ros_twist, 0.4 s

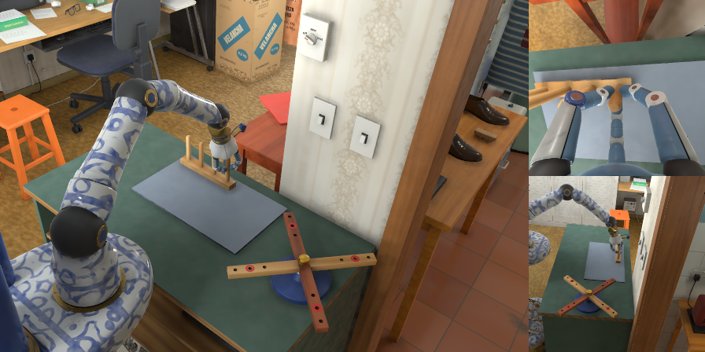R 697 129 93, 32 8 -94, -52 -81 -25, 10, tips 0 -12 146, 11 6 146, -12 7 146. Base. Camera -348 -728 1114, 65 44 -61, 61 -79 8

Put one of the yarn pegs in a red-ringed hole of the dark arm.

twist: {linear: {x: -0.001, y: -0.002, z: 0.040}, angular: {x: -0.05, y: 0.04, z: -0.01}}
gripper: {position: 0.010}
thumb: {thumb_x: 0.000, thumb_y: 0.000, thumb_z: 0.000}
index: {index_x: 0.000, index_y: 0.000, index_z: 0.000}
middle: {middle_x: 0.000, middle_y: 0.001, middle_z: 0.003}
cmd_vel: {linear: {x: 0.000, y: 0.000}, angular: {z: 0.000}}
